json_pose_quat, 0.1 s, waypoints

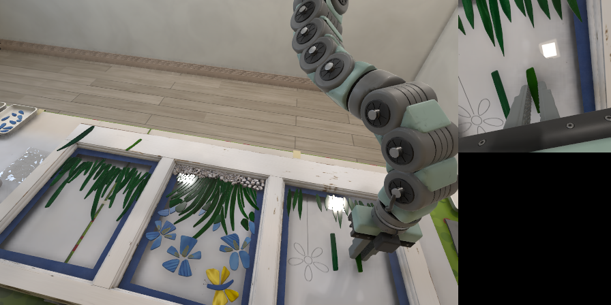R 600 257 31, -1 0 -100, -1 100 0, 14. Base. Camera 920 3 598, -70 -12 -70, -20 98 3
{"arm": {"position": [0.600, 0.257, 0.031], "rotation": [0.005, 0.007, -1.000, 0.001], "gripper": 0.014}, "base": [0.000, 0.000, 0.000]}

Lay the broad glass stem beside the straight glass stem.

{"arm": {"position": [0.602, 0.257, 0.031], "rotation": [-0.001, 0.002, -1.000, 0.001], "gripper": 0.027}}
